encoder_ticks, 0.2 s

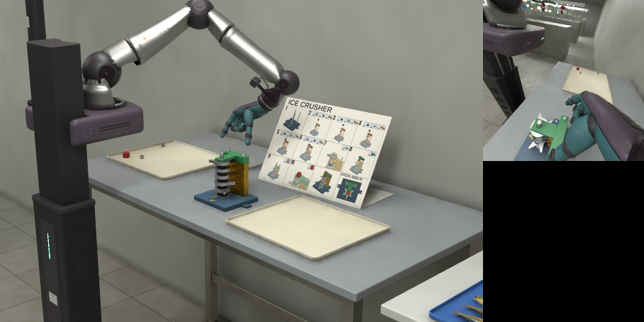R joints 19 64 -39 75 -141 -101 36, 372 -249 197, -47 1 -88, 3 100 0, 73, tips 15 -13 123, 15 106 124, 6 44 72, -10 41 63, -22 40 56. Torso joints 861. Base. Camera -1142 -1862 813, 66 69 -30, 72 -69 0
2259,2775,1602,2901,442,900,2458,73,15,-13,123,15,106,124,6,44,72,-10,41,63,-22,40,56,861,0,0,2048

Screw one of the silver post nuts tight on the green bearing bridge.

2256,2765,1599,2903,437,890,2460,73,15,-13,123,15,106,124,6,44,73,-10,41,64,-21,40,57,860,0,0,2048
